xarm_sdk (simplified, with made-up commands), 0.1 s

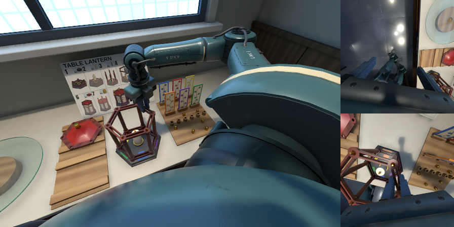R 417 -288 976, 0 0 -100, 5 -100 0, 15. L 299 332 1199, -1 0 -100, 70 -71 0, 110. Base. Head -49 48. Camera 81 -60 1372, 44 -51 -74, -76 -66 0
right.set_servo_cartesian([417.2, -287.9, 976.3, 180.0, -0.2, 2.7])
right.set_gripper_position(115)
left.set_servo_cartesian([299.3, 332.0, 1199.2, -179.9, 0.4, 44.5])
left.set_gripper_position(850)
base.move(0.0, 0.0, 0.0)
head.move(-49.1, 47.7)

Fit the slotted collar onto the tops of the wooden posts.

right.set_servo_cartesian([416.4, -288.5, 971.3, 180.0, -0.2, 2.7])
right.set_gripper_position(0)
base.move(-0.1, 0.1, 0.0)
head.move(-49.0, 47.7)
